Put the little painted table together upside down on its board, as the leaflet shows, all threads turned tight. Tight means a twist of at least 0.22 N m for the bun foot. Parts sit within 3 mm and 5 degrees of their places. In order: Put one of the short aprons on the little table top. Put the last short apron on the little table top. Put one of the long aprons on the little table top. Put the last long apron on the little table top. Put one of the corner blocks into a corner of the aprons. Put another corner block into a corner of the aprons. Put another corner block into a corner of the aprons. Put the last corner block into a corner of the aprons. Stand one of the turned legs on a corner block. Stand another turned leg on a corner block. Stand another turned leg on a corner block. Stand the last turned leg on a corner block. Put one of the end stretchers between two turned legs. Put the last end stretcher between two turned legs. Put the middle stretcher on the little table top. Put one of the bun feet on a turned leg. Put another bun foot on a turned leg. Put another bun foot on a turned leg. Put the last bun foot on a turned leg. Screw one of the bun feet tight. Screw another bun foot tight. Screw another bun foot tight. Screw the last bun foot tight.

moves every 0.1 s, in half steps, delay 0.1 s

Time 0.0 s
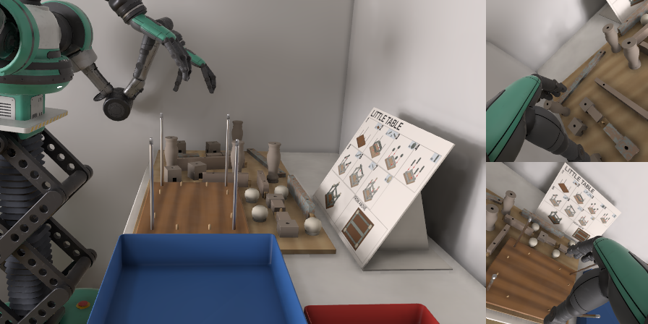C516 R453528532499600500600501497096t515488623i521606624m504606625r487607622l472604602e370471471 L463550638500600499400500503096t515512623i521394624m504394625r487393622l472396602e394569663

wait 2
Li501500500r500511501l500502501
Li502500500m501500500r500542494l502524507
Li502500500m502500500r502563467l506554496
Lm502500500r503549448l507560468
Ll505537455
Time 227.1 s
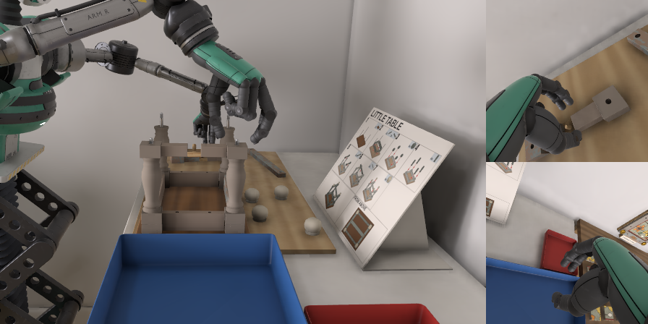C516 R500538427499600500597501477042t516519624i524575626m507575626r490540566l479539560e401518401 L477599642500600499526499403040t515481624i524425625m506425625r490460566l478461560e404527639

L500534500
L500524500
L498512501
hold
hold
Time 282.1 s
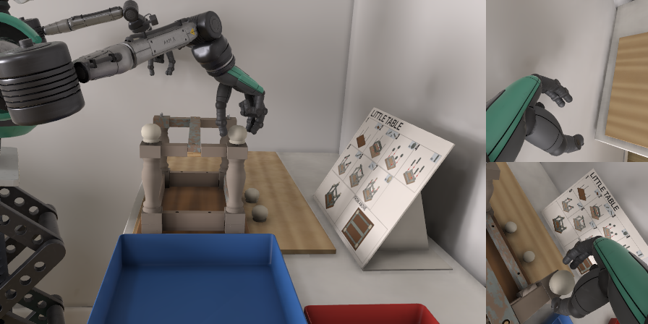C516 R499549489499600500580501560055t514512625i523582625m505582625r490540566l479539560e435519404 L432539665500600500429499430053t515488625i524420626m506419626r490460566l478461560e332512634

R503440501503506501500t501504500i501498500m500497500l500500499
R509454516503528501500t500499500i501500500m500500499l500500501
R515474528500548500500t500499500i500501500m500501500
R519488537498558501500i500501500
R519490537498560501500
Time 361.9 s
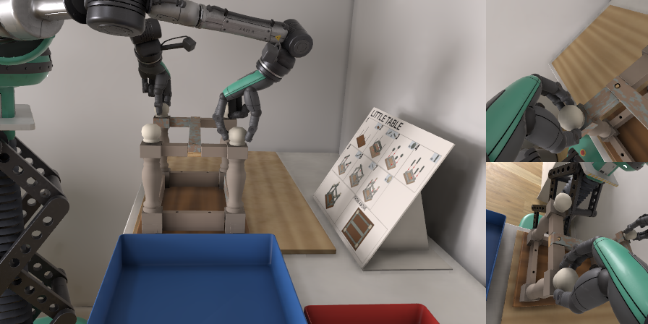C516 R500552487500600500407500537033t515524624i524570625m506573626r490541564l479539559e448492456 L449553556500600500489500401033t516479624i524430625m506430625r490460564l479461558e408491603

R497498503502594499500t501509498i499494499m500491498r500500497l501501497 L499498503501590497500t500485497i499508498m500505499r500500497l501500497
R499498503502600499500t501511497m499491497r500500497e444508422 L502498504500596500500
R500498504502602499500t501513497i499493498r500500497l500500498 L502498504500598500500t499485497r500500497l500500498
R500498504502602499500r500500497l500500498 L502498504499598498500r500500497l500500498e462494579
R502496504504578498500l500500498 L500498504501576497500
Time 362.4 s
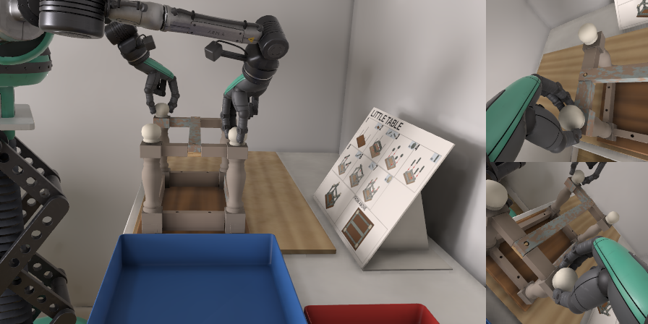C516 R499552488499600499468501595032t516524624i524569625m506572625r490541560l479540554e436493439 L449553556500600500419500441032t516478624i524431625m506431625r491460560l479461554e403488619

R503496503504540498500t499512497r500501498l500501498 L500498504501538497500r499499498l500499498
R503496503 L502498504500512500500
L502498504
Rt499513497i499494499r499501499l500501499 Lt498486497i499509498r500499499l500499499
R503496501499496498500t499507499i499497500m500496499r500500499 L502498504500496500500t499493498i500505499m500502499
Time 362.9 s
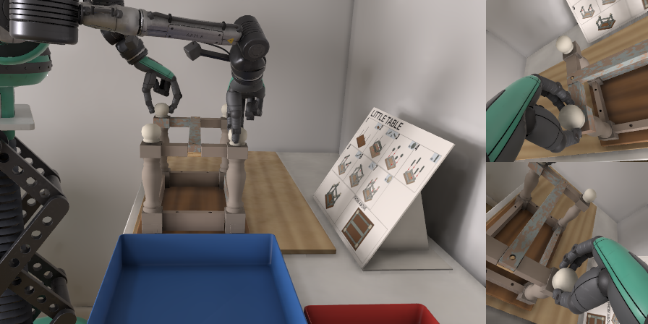C516 R499552488499600500494500600032t516524624i524569625m506572625r490542557l479541552e427496432 L449553556500600500406500465032t516478624i524430625m506431625r490460557l479460552e398488628

R503496501499492498500t500501500i500500499m500500501r500499500l500499500 L502498504500492500500t501500500i499500500m500501500r500501500l500501500
R503498501499468498500t500499500i500501500m500501500r500500501l500499501 L502498504498468501500t500501500i500499500m500499500r500501501l500501501
R502498499498426501500t500498500i500501500m500502500r500500501 L499500503498428501500t500501500i500498500m500498500
R503500497498394501500t499498500i500502500m500502499e576476579 L499502498498398501500t500501500i500498500m500497500e540514420
R505502496498382501500t500497500i500503500m500503500 L501500497501388502500t500502500i500497500m500496500e538512410
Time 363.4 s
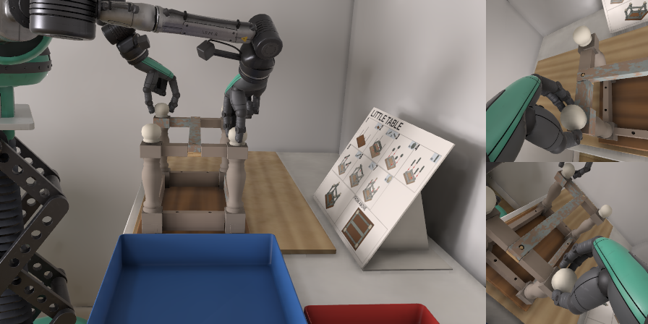C516 R499551488500600500460500592036t517521625i524571625m506574626r490541558l478541552e433494436 L449553557500600499425500434036t516481625i524428625m506430625r490460558l478460552e401490623

R503500497498380501500i500503500m500502500 L501498497501386502500t500503500i500497500
R502500499498380501500t500498500 L498500496501388502500m500498500e520508425
R501498502498406501500 L497500497501412502500t500501500i500498500m500498500r500500502l501500501e512486440
R498498501498452501500i500501500 L497496499502456499500t499499500l500500503
Rt499499500r500500502l501499502 Lr500499504
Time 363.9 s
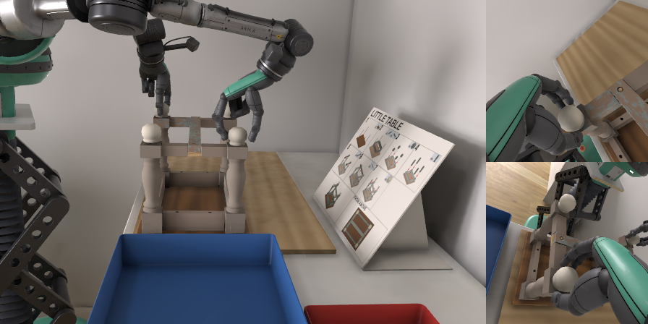C516 R500552487501600500402501522042t516519625i524574625m506577626r490541558l478541552e448491457 L449553556500600500506500400043t516484625i524425625m506426625r490460559l479460553e408492602

Rr500498503l501499504 Lm500499500r500500504l500500502
Ri500501500m500499500r500499506 Lr500501503l501500502
Rt499505500i500495500m500494500r500500506l500499505 Lt500494500i499505500m500504500r500500504l501501504
hold
R500498500500504500500t500505500i500495500m500494500 L500500500500504500500t500495500i500506500m500504500
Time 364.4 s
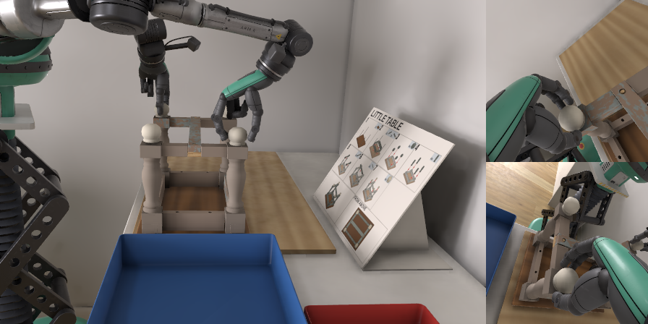C516 R500552487500600500402500520038t515520625i524573625m506574626r491540565l479539558e449491458 L449553556500600500507500400038t515480625i524427626m506427625r490460565l479461558e408491602

R500498500500508500500t500505500i500496500m500499499 L500500500500508500500t500501500i500505500m500504501
R500500500500516500500t500504499i499498499m500496498 L501500502500516500500t500497499i500501499m500500501
R500500500500530500500t501509498i499496499m500493497r499500498l501501498 L501500502500528500500t500491498i499503499m500502499r500500499l500499499
R498500501500552500500t501511497i499495499m500491498r500500497 L498500501500550500500t501485497i499505499m500504498r500500497l501500497e495504531
R496498502502578499500t501509498i499496499m500492498r500500497l501500497e470502445 L499498503500576500500t500484497i499506499m500505498l501500497
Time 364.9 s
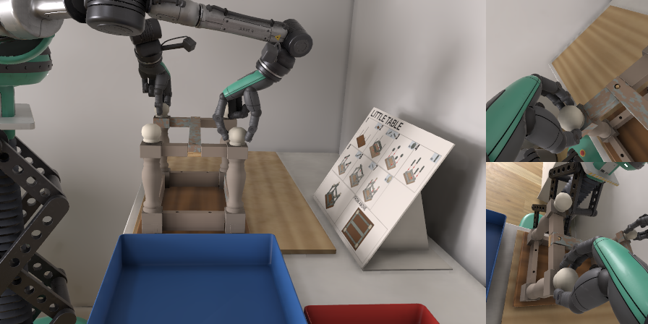C516 R500552487500600499407500537032t515524624i524569625m506573626r490541564l479539558e448491456 L449553556500600500490500401034t516479624i523430625m506430625r490460565l479461559e408490603

R497498503502594499500t501509498i499495499r500500497l500500498 L500498504500592500500i500507499m500505498r500500497l501500497e482496566
R498498505502600499500t501511498m500491498r500500497l500500498 L500498504501596497500r500500497l500500497
R500498504502602499500t501512497i499494498m500491497r500500497l500500498 L500498504501596497500t499485497r500500497
R500498504504602498500t500512497r500500497l501501498 L503498505500598500500r500500497l500500498
R502496504504580498500i499494499l500501498 L503498505500578500500
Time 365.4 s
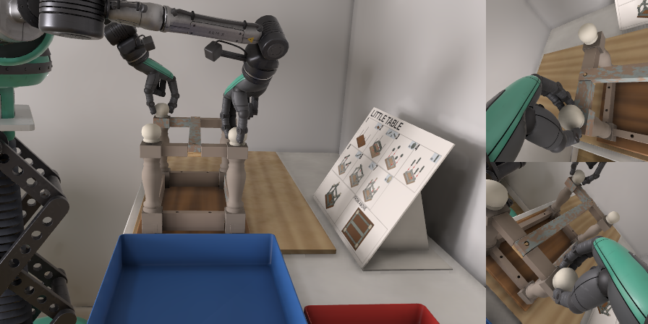C516 R499552488500600499467501595031t516525624i524569625m506572626r490540560l479540555e435494439 L449553556500600500419500441032t516478624i524430626m506431625r490460560l479461554e403489619

R502496504502540499500r500501497l500501498 L500498504499540498500r500499497l500499498
hold
L502498504500500500500
Ri499495499r499501499l500501499 Lt498486497i498508498m500505499r499499499l500499499
hold
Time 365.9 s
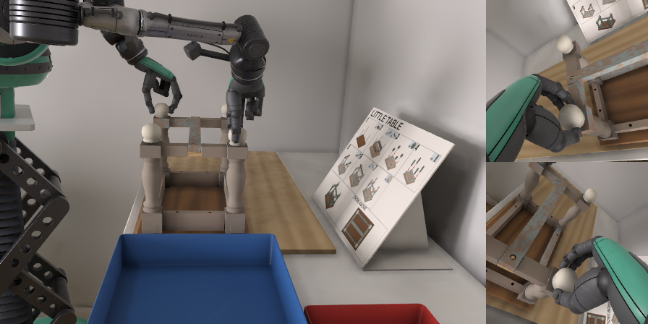C516 R499552488500600500494500600031t516524624i524569625m506572625r490541557l479541552e427497432 L449553556500600500407500464032t517477624i524430626m506430625r491459557l479460552e398488628

R503498501500496500500t499506499i499498500m500496499 L502498504500498500500t499493498i499504499m500503499
R503498501500494500500t500499500i500499500m500499500r501499500l500499501 L502498504500494500500t501500500i501500500m500500499r501501500l500501501
R504498500499468498500i500501500m500501500 L500498504500468500500t500501500i501499500m500499500
R504500498499424498500t499499500i500501500m500502500e558478550 L499498503498426501500t500501500i500498500m500498500
R503502497497394499500t499499500i500502500m500502500 L502500499498398501500t500501500i500498500m500497500e538512421
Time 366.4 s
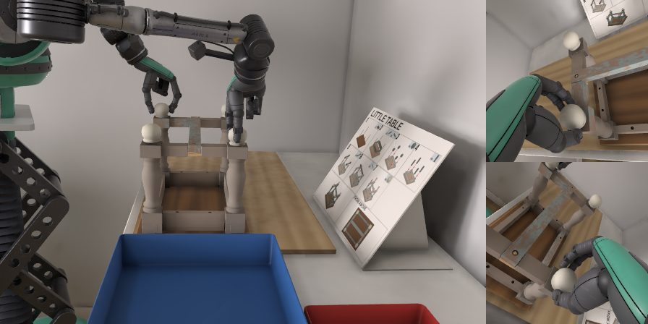C516 R499552488500600500478500597035t517522624i524570625m506573626r491541557l478541552e430496433 L449553556500600500414500449035t517480625i525428626m506430624r491460557l478460552e399488626

R503500497498384501500t500498500i500502500m500503500 L503502497501390502500t500502500i500497500m500497500
R503502497496382502500t500497500i500503500m500502500 L501500497501388502500t500503500i500497500m500497500e530526418
R501500497496382502500e555490587 L497500497501388502500t501502500e522510424
R500498500498406501500 L497500499501412502500t500501500i499498500r500501502l501500502e513490441
R498496501499452503500i500501500r500500502l501500501 L499496498502456499500t499499500m500499501r499499504
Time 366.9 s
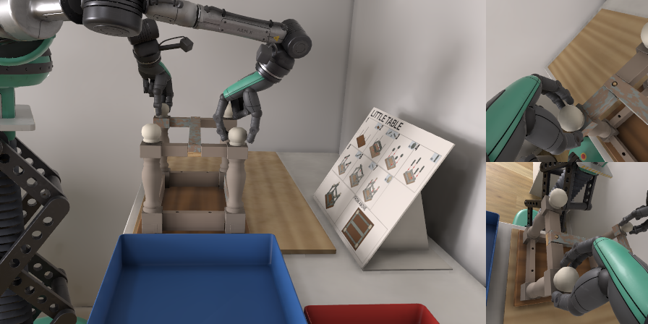C516 R500552487501600500405501532041t516519624i524574626m507577626r491541557l478541552e447492454 L449553556500600500496500400043t517483625i525425626m506426625r491460557l478460552e408493605

Rt499499500l501499502 Lr499500505l500500504
R497500499498498501500r499501504l501498503 L497500499500500500500r500501504l500501503
Rr499499504l501498503 Lr500501503l500500502
Rt499505500i499494500m500494500r499499507l500500505 Lt499494500i500506500m500505500r500500504l501500504
L500500500500502500500
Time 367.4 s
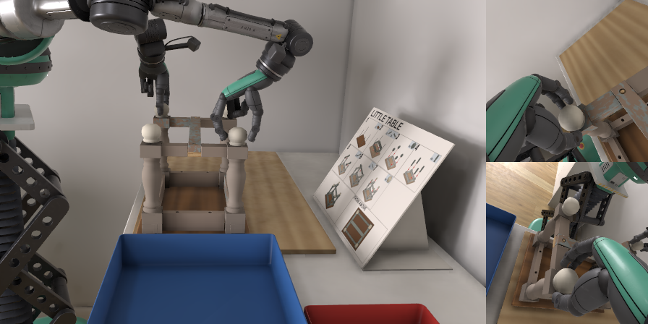C516 R500552487500600500402500520042t515518624i524575626m507576626r490540562l479538556e449491458 L449553556500600500507500400042t516482625i524424626m506425626r490461563l478461557e408491601

R500498500500504500500t500505500i500494500m500494500 L500500500500504500500t500495500i500506500m500506500l500500502
R500498500500508500500t500504500m500499499l500500501 L498500501500508500500t500497499i500501499m500501499
R500500500500516500500m500496498 L499500503500516500500t500492498i499503499m500502499r500499499l500500499
R500500500500530500500t501508498i499495498m499493497r500500498l501500498 L501500502500528500500t500487497i499505499m500504498r500500497l501500497
R498500501502552499500t501509498m499492498r500500497 L501498502500550500500t500485497i499506499m500505498e493498532
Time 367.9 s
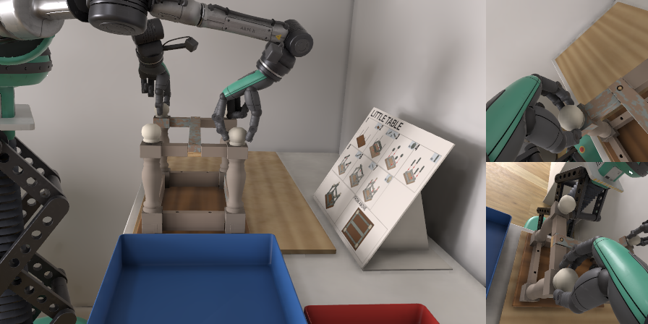C516 R500552487500600499404500529033t515523625i524569626m507574626r490540566l478539560e449491457 L449553556500600500498500400033t516479624i524429625m506430625r490460565l479461559e408491602

R499498503502578499500i499495499l501500497 L500498504500576500500t500485497i499507499m500506499r500500497l501500497e489504552
R500498504502594499500t501510498i499495499m500491498r500500497l501500497 L500498504499590498500m500506499r500500497l500500498
R500498504502600499500t501511498i499493499r500500497 L502498504499596498500r500500497l500500498
R500498504502602499500t500511497m500490497r500500497l500500498e435512420 L502498504502598499500m500505498r500500497l500500498
R503498505502602499500r500501497l500500498 L502498504502598499500e462490579
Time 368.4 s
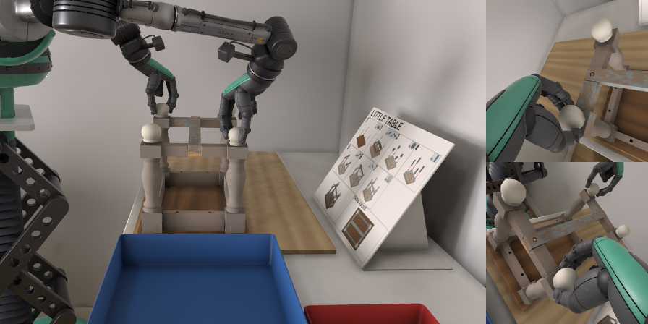C516 R499552487500600499450501587031t516525624i524569625m507573626r490540561l479539555e439493443 L449553556500600500431500428032t516478624i523430625m506431625r491460560l479461555e404489615

R503496505504580498500l500500498 L502498504499576498500r500499497l500499498
R503496503504542498500r500501497l500501498 L502498504499538498500
L501498502
Lt497486497i500507498r499499499l500499499
Rt499513497m499492498r500501499l500501499
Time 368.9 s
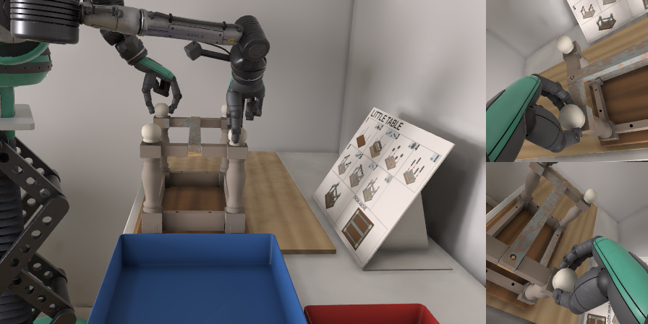C516 R499552488499600500493500600031t516524624i524568625m507572625r490541557l478540552e428496432 L449553556501600500407501464032t517478624i523430626m506431625r491459557l479460552e398488627

R505496502499498498500t499506499i499497499m500496499 L502498504498496501500t499493499i500504499m500503499
R505498502499494498500t499500500i500499500m501500500r500500501l500500501 L502498504498494501500t501500500i499500500m500501500r501501500l500501501
R504498500499468498500t500499500i500501500m500501500r500499501l500499501 L501498502500468500500t501501500i499499500m500499500
R503498497499426498500t499499500i500501500m500502500 L500500500500428500500t500501500i499498500m500498500
R503500497498396501500t499498500i500502500m500502500e574476578 L501500497499398503500t500501500i500498500m500497500e540514420
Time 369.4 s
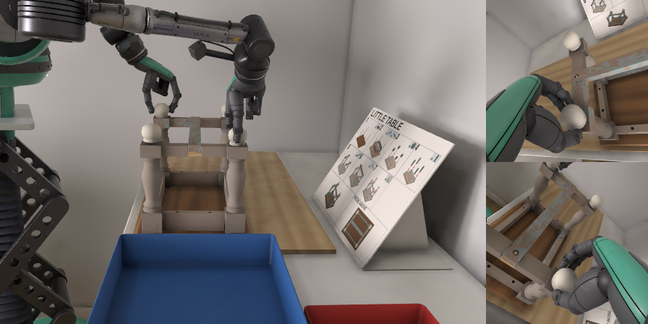C516 R499552488500600500477500597035t517522624i525570626m507574626r490541558l478540553e430495434 L449553556501600500414501449035t517480625i524428625m507430625r491460557l478460553e399489626

R503502497498384501500t499498500i500502500m500503500 L501500497499388503500t500502500i500497500m500497500e536514415
R504498498498382501500t500497500i500503500 L501500497501388502500t501503500i500497500m500497500
R502500499498382501500 L499500498501388502500e520508425
R501498502498408501500i500502500m500499500 L497500497500412500500t500501500i500498500m500498500r500501502l501500502e514490439
R500498500498454501500t499499500i499503500r500500502l501499503 L497496499502456499500t499499500i500499500m500498500r499499505l501502503
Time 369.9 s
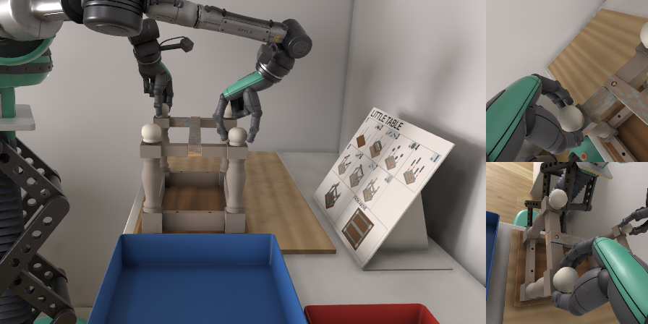C516 R500552487501600501405500531041t516519624i525573626m507577626r490541558l478540553e447492454 L450553556500600500496500400043t517483625i524425625m507426625r491460557l478460553e408493605

R497498499498486501500t499499500r500501504l501499504 Lt498499500r499499505l501502503
Rr500500504l501500503 Lr500501504l500501503
Rr500500504l500500502 Lr500501503
R500500500r500500502l500500502 Lr500500502
Rt499503500i500496500m499496500r500500504l500500503 Lt500496500i500503500m500502500r500499503l500499503
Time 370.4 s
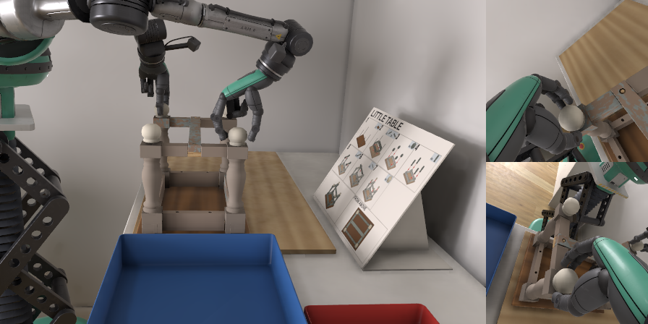C516 R500552487500600500402500520043t516518624i524576626m507576626r490541563l478539557e449491458 L449553556500600500506500400043t515483625i524424625m507424625r490461564l479462557e408492602

R500500500500502500500t499505500i500494500m499494500 L500500500t500494500i500505500m500505500
Ri500494499m500494499 L500500500500502500500i500505500
R500500500500506500500t500504500i500495499m500500499 L500500500500504500500t500500499i500505500m500505500
R500500500500510500500t501500500i500499500m500498499 L501500502500510500500t500498499i500501500m499500500
R500498500500522500500t501505499i500497500m500495499r500500499l501500499 L501500502500522500500t500492498i500502499m500501499r500500499l500500499
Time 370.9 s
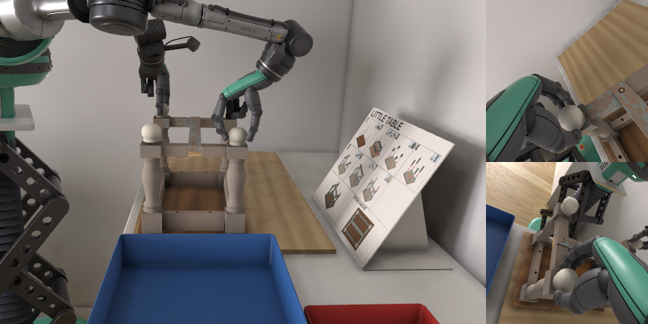C516 R500552487500600500403500523034t515522624i524570625m506574626r490541566l478539559e449491458 L449553556500600500504500400035t515480624i524429626m507430625r491460566l478461560e408492602

R499498503500540500500t501511498i499495499m500491498r500500497l501500497 L498500501500538500500t501485498i499505499m500504499r500500497l501500497
R499500503502566499500t501513497i499493498m500490497e474498459 L499500503500564500500t501484497i499506498m500506498e491498542
R499500503502588499500r500500497l500500497 L500498504500584500500t500485497r499500497l501499497
R499498503502598499500t501512497i499492498m499490497r500500497 L500498504499594498500i500507499r499500497l501500497
R500498504502602499500l500500498 L500498504501598497500t499485497r500500497l500500498
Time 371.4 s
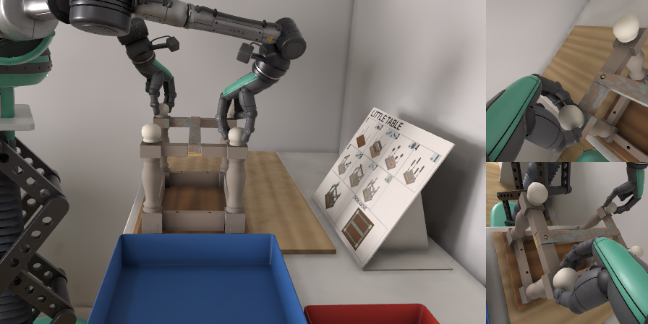C516 R499552487500600499429500570031t516525624i524569625m507573626r490540563l479540556e444492449 L449553556500600500453500412032t517478624i523430625m506430625r490460563l479460556e406490610

R503498505502602499500r500500497l501501498 L502498504502598499500r500500497l500500498e466498579
R503496505504594498500 L503498505502592499500
R503496505504560498500t499512497r500500497l500501498 L503498505499558498500t498486497r500499497l500499498
R503496503502524499500 L502498504499522498500
L502500504500504500500
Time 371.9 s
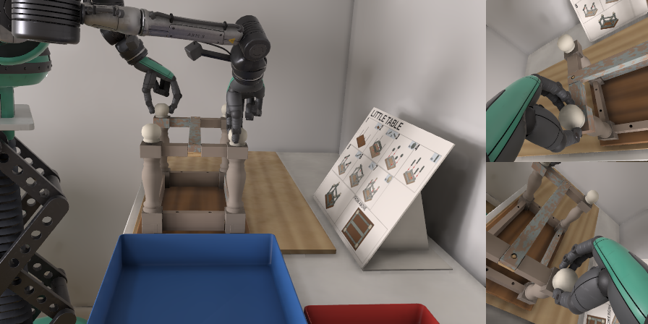C516 R498552488499600500493500600031t516524624i524568625m506572625r491540559l479541553e428496432 L449553556501600500407500463032t517477624i525430626m506431624r490459558l479460553e399489627

Ri499494499r499501498l500501498 Lr500499498l500499498
Rt499510498i499495499m500494498r500501499l500501499 Lt498489498i499505499m500503499r500499499l500499499
R503498501501496497500t500503500i500498500m500498500l500500501 L502500504500496500500t499496500i500502500m500501500r499500500l500500501
R503498501499486498500t500499500i500501500m500501500r500499501l500499501 L502500504500486500500t500501500i500499500m500499500r500501501
R504498498499448498500t500499500m500501500r500499501 L502500504498448501500t500501500i500499500e522504461
R503500497498406501500t499498500i500502500m500502500e571474562 L501500502498410501500t500501500i500498500m500498500
